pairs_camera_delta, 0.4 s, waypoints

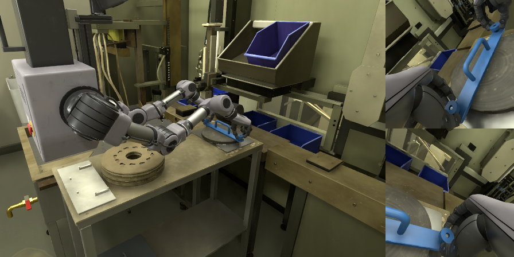R 234 34 1213, 8 87 48, 95 -22 23, 22, tips 14 27 124, 22 65 126, 5 63 124, -11 40 60, -27 37 54. L 79 -52 1397, 8 87 49, -99 13 -6, 22, tips 16 -28 124, 22 -64 125, 5 -65 126, -11 -40 60, -27 -38 54. Base. Camera 578, 2 -91 -41

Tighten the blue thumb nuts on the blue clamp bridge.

R: position x=+1 y=-1 z=+1 rotation rx=+1.1 ry=+12.1 rz=+6.4 grip=+1 thumb thumb_x=+0 thumb_y=-1 thumb_z=+0 index index_x=+0 index_y=+1 index_z=+0 middle middle_x=+0 middle_y=+1 middle_z=+0 ring ring_x=+0 ring_y=+0 ring_z=+0 little little_x=+0 little_y=+0 little_z=+0 | L: position x=+0 y=+0 z=+0 rotation rx=+0.8 ry=+12.2 rz=+6.2 thumb thumb_x=+0 thumb_y=+0 thumb_z=+0 index index_x=+0 index_y=-1 index_z=+0 middle middle_x=+0 middle_y=-1 middle_z=+0 ring ring_x=+0 ring_y=+0 ring_z=+0 little little_x=+0 little_y=+0 little_z=+0 | base forward=+0 left=+0 turn_left=+0.0
